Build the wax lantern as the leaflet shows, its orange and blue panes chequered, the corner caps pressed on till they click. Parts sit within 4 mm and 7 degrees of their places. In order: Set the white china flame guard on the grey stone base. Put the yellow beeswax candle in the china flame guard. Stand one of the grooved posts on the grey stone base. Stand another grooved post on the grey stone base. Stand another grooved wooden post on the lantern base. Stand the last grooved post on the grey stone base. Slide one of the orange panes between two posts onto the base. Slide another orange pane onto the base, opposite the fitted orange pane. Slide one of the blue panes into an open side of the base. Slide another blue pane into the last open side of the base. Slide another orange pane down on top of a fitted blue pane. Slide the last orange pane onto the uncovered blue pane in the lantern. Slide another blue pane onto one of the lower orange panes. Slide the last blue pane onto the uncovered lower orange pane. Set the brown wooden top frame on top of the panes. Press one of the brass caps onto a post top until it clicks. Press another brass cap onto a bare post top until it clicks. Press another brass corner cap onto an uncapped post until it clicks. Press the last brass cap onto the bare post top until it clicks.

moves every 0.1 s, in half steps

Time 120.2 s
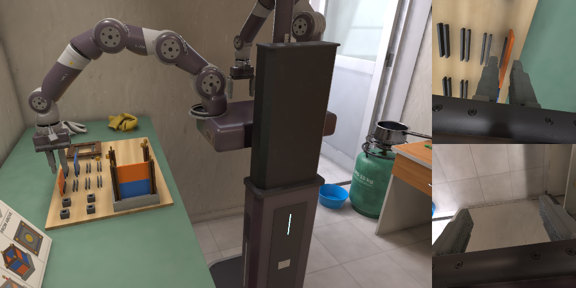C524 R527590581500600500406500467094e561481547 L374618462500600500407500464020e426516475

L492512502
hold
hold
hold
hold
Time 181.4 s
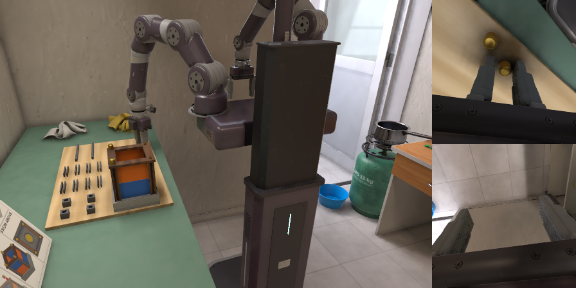C524 R527590581500600500406500467094e560481547 L419635549500600500577500436028e442514532

hold
L504498498500500500472
hold
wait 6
L503496496
hold
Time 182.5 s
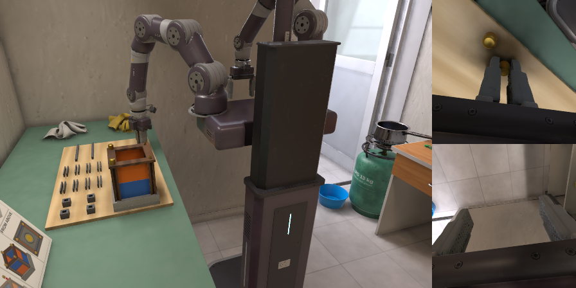C524 R527590581500600500406500467094e560481547 L419635548500600500577500436015e442514531

hold
L502498499
hold
L502496499
L504484498
L504470494
L509454469
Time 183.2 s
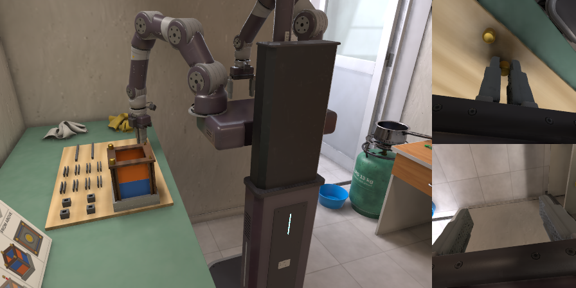C524 R527590581500600500406500467094e560481547 L419630547500600500577500436015e443511530

L516444443
L524442421500500500500
L526444412
L526444407
L528448408
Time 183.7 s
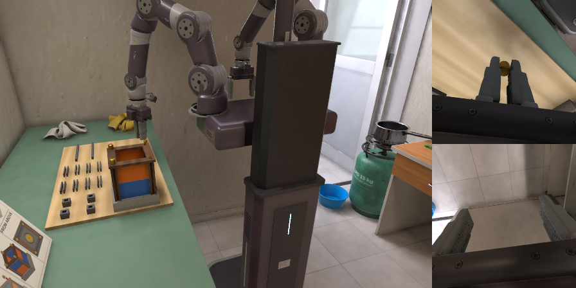C524 R528590581500600500406500467094e560481547 L425615525499600501577501436015e450495515

L527448406
L527448406
L529448405
L527448406
L527446404
